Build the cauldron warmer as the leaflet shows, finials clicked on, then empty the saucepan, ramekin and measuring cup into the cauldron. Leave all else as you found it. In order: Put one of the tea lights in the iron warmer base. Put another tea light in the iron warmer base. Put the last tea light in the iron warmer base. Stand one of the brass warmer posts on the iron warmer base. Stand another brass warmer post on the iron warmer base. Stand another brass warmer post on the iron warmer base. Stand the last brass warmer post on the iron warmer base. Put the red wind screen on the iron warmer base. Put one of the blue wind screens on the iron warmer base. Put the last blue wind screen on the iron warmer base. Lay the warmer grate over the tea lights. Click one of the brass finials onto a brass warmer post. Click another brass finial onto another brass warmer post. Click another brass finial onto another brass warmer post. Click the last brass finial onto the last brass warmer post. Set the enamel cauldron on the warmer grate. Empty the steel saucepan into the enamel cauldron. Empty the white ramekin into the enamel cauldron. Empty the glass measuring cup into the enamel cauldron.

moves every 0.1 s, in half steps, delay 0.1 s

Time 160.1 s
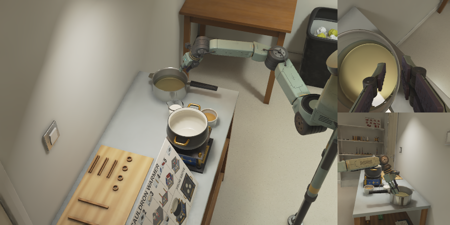C546 R518844668468588536587513547026e627802635

R501528504502502499500
R501540504
R500546503
R500548503
R500542500
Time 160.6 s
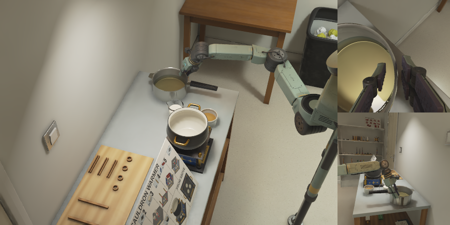C546 R518853669468588537588512546026e627805635

R500534500
R500522500500500500474
R500508500
hold
hold
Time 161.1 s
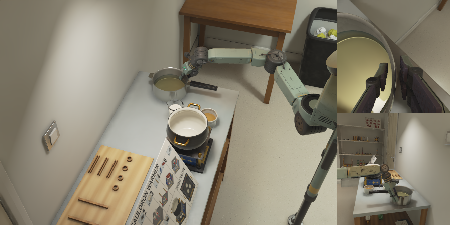C546 R518860669468588537588512546016e627809636

R500500500
hold
hold
hold
R500496500
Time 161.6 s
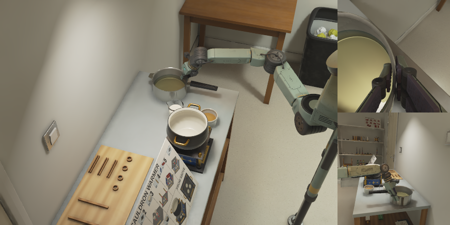C546 R518860669470588538588510546006e626808636

R500490500
R500480500
R500464500
R500452500
R500456497
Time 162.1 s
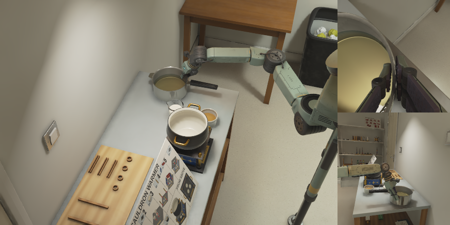C546 R518857669471588538588509546008e626807635

R500470497
R502472496
hold
hold
hold
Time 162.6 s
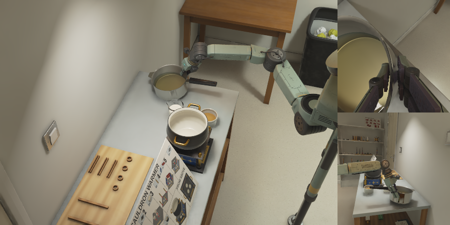C546 R518852669471588538588509546012e626804635

R500492497
R502496496
R502502496
R502510499
R502514499
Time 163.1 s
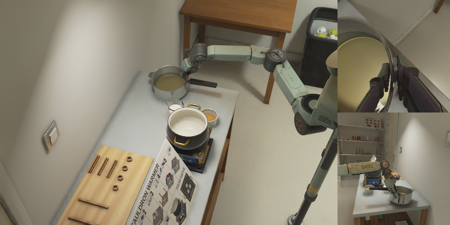C546 R518854669471588538588509546010e626805635

R500516497
R502512496
R502506496
R500508497495500507512
hold
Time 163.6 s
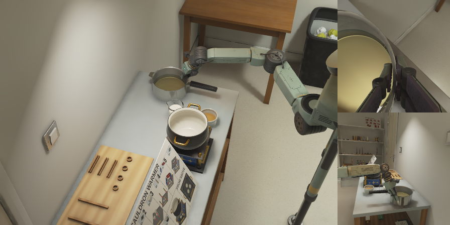C546 R518859669471588538588510546005e626808636

R500506497
hold
hold
hold
R500508500
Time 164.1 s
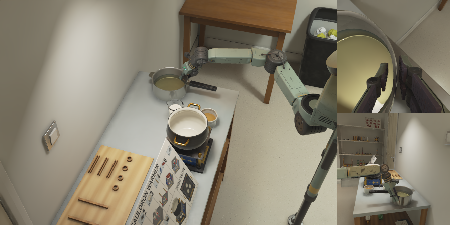C546 R518860669468588536588513546018e627809636

R500520500
R500524500
hold
R500504500500500500482
hold
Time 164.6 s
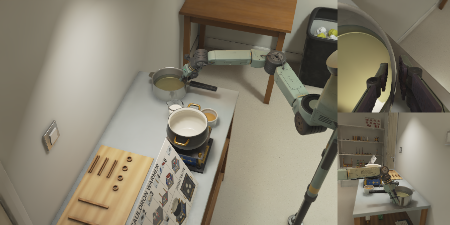C546 R518863669468588536588513546018e627810637

hold
hold
hold
hold
hold
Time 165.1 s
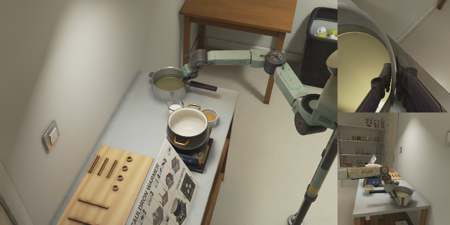C546 R518863669470588537588511546007e627810636

hold
R500496500498500507500
R500492500496500508500
R499486498496500511500
R499474498493500514500
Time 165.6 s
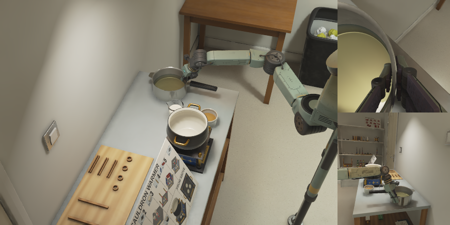C546 R518863669470588537588510546006e626810636

R499462498491498518500
R500450497490498519500
R500448497490500522500
R502444496488500520500
R502454496490500516500
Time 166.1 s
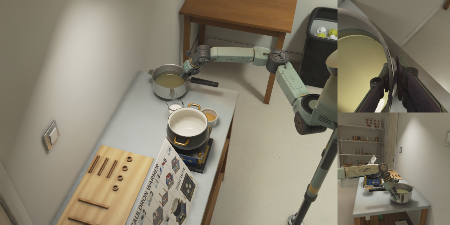C546 R518856669462586534586520546009e630809637

R502466496490500513500
R500482497
R500486497495500510500
hold
hold
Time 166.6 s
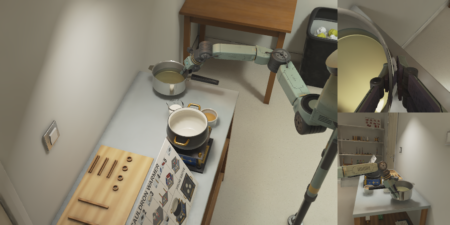C546 R518852669459585532586524545009e632808638

hold
R503484497
R503480497
R503470497
R502460496495496507500
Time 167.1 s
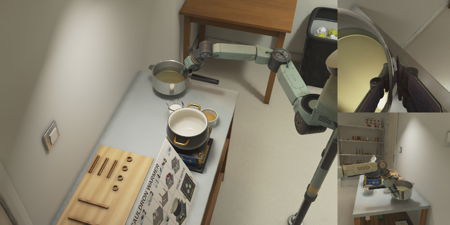C546 R518851669459585532586524546009e632808637

R500446494497488505500
R499434493497480505500
R499418490497474505500
R499410483498470504500
R495406473500468503500
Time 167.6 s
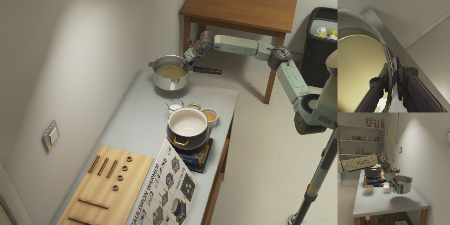C546 R517837667456586527578521559010e632803636

R491406465500466503500
R489410457500466503500
R488416452498468501500
R485418442498466501500
R484424438497466503500
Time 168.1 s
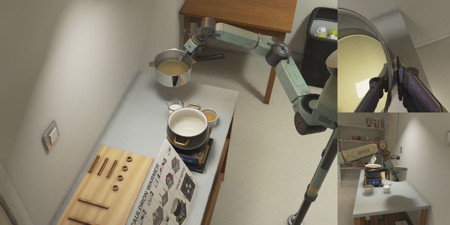C546 R514817657453587517556514582010e628795633

R484432432497468503500
R483438428498468501500
R481448425498468501500
R480456420497466503500
R480464417497466503500
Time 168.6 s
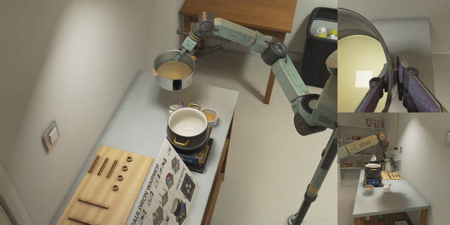C546 R509803639451587507528508596010e621788628

R478472416497468503500
R477476414497468503500
R478480416498468501500
R480480415497468500500
R480480415497468500500
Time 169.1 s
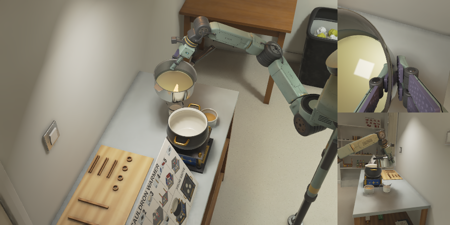C546 R502799617449586497497502600010e615787624

R480480415497468500500
R480480417497468500500
R481480422496472498500
R484482429496474498500
R488484439496478498500
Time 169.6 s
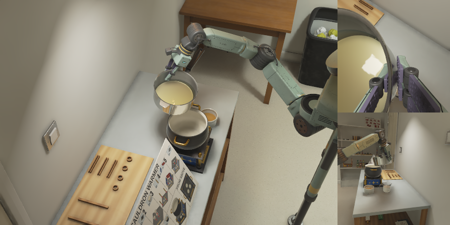C546 R496797595451586487469496595010e606786618

R492484454496484498500
R496486467495488497500
R499488480493492495500
R501488489493496495500
hold
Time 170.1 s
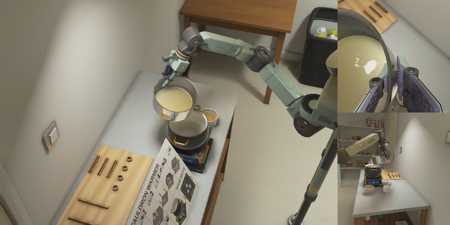C546 R493796585452586483457494590010e600786614

hold
R507490499
hold
hold
R506488500489500493500
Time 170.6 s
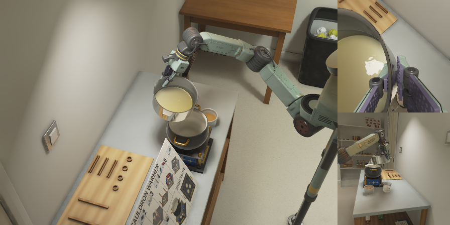C546 R493796585451586483457493590010e600786614

hold
R506490500489500493500
R504490499
R504488499489500493500
R506488498
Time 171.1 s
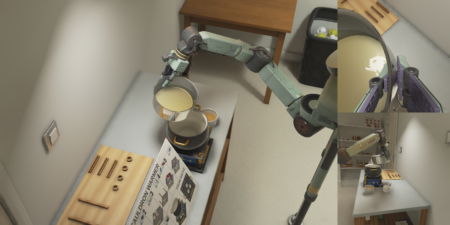C546 R493796585453586481456496590010e600786613

hold
hold
hold
R506488500493500495500
R506480500499500498500
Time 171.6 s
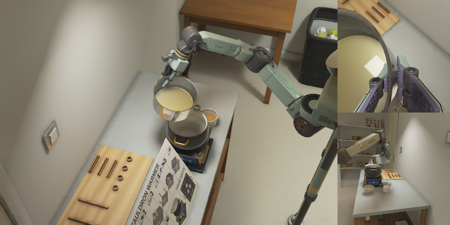C546 R493796585453586480456497590010e599786613

R506472500503498503500
R506466498506498508500
R509466498508498509500
R509470498505498506500
R509476498501496502500
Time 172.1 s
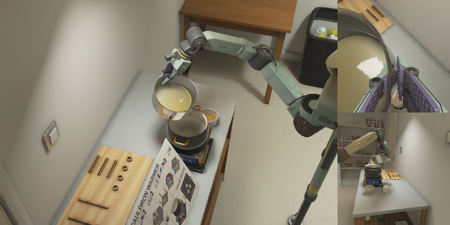C546 R493791585445583489456483588010e602784614

R504482499497496500500
R506486500497498500500
R506488500496500498500
R507486499496500498500
R507486496496500498500
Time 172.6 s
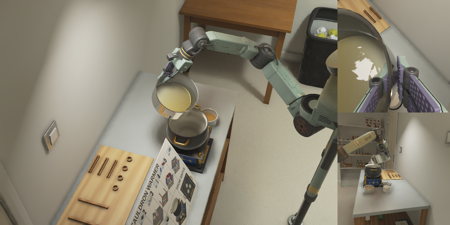C546 R493789585442581492455477586010e604783615

R507484496497500497500
R506484498497500497500
R506484498
R507486499496500498500
R507486499496500498500
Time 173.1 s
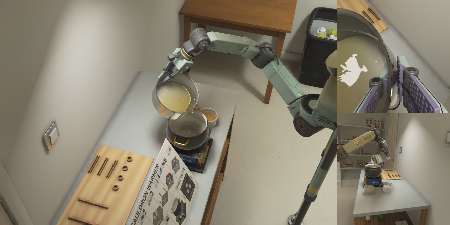C546 R493788584440580494456473586010e605782615

R509486498496500498500
R507484496496500498500
R506484498497500497500
R506484498497500497500
R506484498496500498500
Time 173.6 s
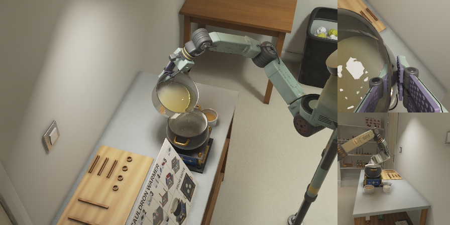C546 R494787584438579497456469584010e606781615

R509486498496502498500
R509486498496502498500
R507486496497500497500
R506484498497498497500
R506484498497500500500
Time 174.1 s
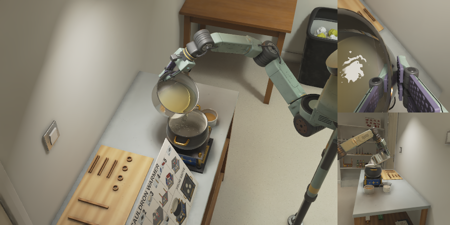C546 R494786584436577499457465584010e608780615

R506486498497500500500
R509486498499500498500
R509486498499500498500
R507486496
R507484496497500500500
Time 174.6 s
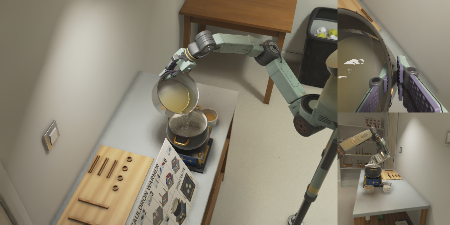C546 R495784583434575502458461582010e609779615

R507484496499500498500
R507486496500502500500
R507488496499502498500
R507488496499500498500
R506486498500500500500
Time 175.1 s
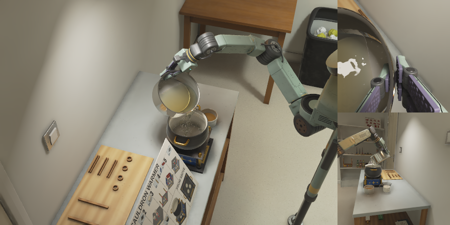C546 R495783582432573506460456581008e610777615

R507484496500500500500
R507486496500500500500
R507486496500500500500
R507486496500500500500
R509486495500500500500
